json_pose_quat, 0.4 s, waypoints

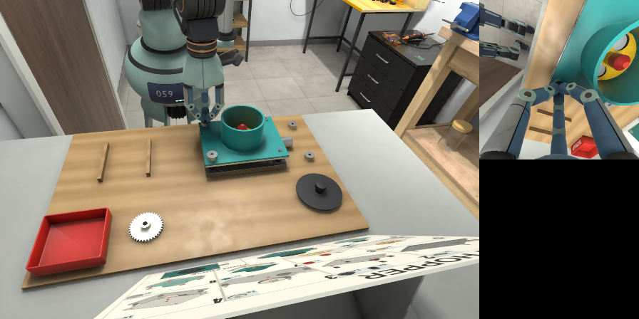R 383 110 89, 0 0 -100, 100 -4 0, 0, tips 0 -8 147, 6 4 147, -7 3 147. Base. Camera 915 94 470, -69 14 -71, 15 99 5
{"arm": {"position": [0.383, 0.110, 0.089], "rotation": [0.001, 0.722, 0.692, 0.002], "gripper": 0.000, "thumb": [0.000, -0.008, 0.147], "index": [0.006, 0.004, 0.147], "middle": [-0.007, 0.003, 0.147]}, "base": [0.000, 0.000, 0.000]}

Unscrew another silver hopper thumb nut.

{"arm": {"position": [0.383, 0.110, 0.088], "rotation": [0.000, 0.961, 0.278, 0.004], "thumb": [0.000, -0.003, 0.145], "index": [0.001, 0.000, 0.144], "middle": [-0.002, 0.000, 0.144]}}
